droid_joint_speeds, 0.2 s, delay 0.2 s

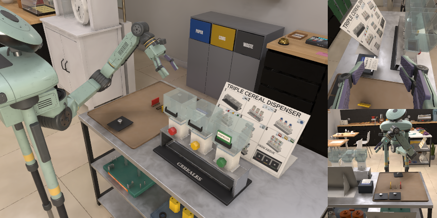R joints -29 86 38 88 81 99 20, 753 -173 337, 15 -69 -71, -99 -15 -5, 75. Torso joints 611. Base. Camera -103 -1022 892, 58 61 -54, 72 -69 0

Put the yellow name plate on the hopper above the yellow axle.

[-0.21, -0.08, 0.22, -0.41, -0.20, 0.09, 0.71, 0.38, -0.010, 0.000, 0.000, 0.00]
